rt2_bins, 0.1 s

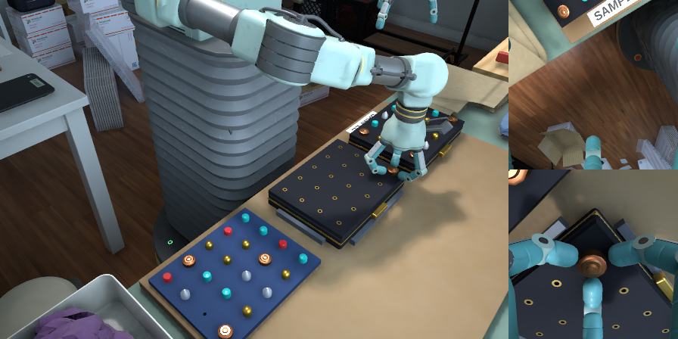R 533 38 66, 0 0 -100, 36 -93 0, 30, tips 0 -23 132, 20 11 132, -21 11 132. L 343 296 304, 0 0 -100, 0 -100 0, 142, tips 0 82 147, 71 -41 147, -71 -41 147. Base. Camera 796 -679 661, -53 55 -64, 72 70 1

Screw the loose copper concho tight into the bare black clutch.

0 128 128 128 128 128 165 207 128 131 129 126 127 129 130 128 129 128 128 128 128 128 128 0 128 128 128 128 128 128 128 128 128 128 128 128
